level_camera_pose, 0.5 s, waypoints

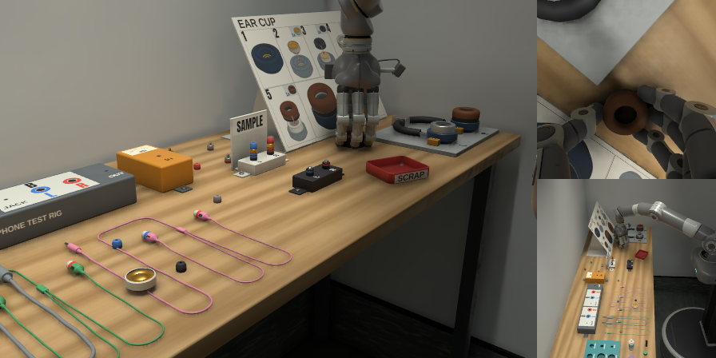R 182 302 1122, 0 100 0, -1 0 -100, 54, tips 0 -41 176, 30 22 178, 0 37 178, -30 19 178. Camera 326, 0 34 94, 100 0 0
R546576531500600500499500400054t500500500i500500500m500500500r500500500

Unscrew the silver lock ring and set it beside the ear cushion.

R546576531500600500499500400083t500485500i500521500m500516500r500522500
